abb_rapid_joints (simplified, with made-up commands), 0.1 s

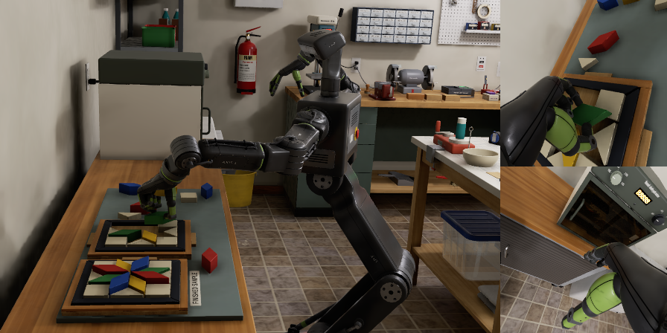R joints 146 91 -83 131 -65 104 -147, 249 -319 261, -1 0 -100, 97 26 -1, 96, tips 15 -12 123, 21 106 124, 4 106 125, -13 107 122, -28 104 102. L joints 108 98 -97 53 114 -82 -65, 301 708 64, 0 0 -100, -94 34 0, 18, tips 17 -24 107, 17 -69 108, 6 -45 63, -10 -42 56, -22 -42 51. Torso joints 419. Base. Camera -382 2106 615, 29 -92 -25, -95 -31 4
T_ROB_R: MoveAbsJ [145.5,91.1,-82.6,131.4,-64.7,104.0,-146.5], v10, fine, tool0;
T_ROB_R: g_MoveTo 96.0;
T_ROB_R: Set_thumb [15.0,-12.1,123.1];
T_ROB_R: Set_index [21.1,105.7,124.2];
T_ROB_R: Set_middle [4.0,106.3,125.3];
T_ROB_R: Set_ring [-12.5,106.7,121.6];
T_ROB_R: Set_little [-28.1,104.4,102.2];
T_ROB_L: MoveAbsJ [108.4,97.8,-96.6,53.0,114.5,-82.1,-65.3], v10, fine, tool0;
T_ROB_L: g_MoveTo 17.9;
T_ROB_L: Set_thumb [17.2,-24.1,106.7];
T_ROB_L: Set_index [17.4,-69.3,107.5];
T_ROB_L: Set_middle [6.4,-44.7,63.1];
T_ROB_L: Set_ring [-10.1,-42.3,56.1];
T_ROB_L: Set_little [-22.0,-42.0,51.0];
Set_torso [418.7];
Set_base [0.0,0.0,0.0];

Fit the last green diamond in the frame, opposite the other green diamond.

T_ROB_R: MoveAbsJ [145.5,91.2,-82.6,131.4,-64.7,104.1,-146.6], v10, fine, tool0;
T_ROB_R: Set_thumb [14.9,-12.0,123.1];
T_ROB_L: MoveAbsJ [108.0,96.4,-97.3,49.1,115.6,-82.8,-68.8], v200, fine, tool0;
T_ROB_L: g_MoveTo 2.9;
T_ROB_L: Set_thumb [17.7,-30.0,105.1];
T_ROB_L: Set_index [18.2,-63.7,105.8];
T_ROB_L: Set_middle [6.4,-44.7,63.0];
T_ROB_L: Set_ring [-10.6,-41.8,56.7];
T_ROB_L: Set_little [-21.7,-42.0,50.8];
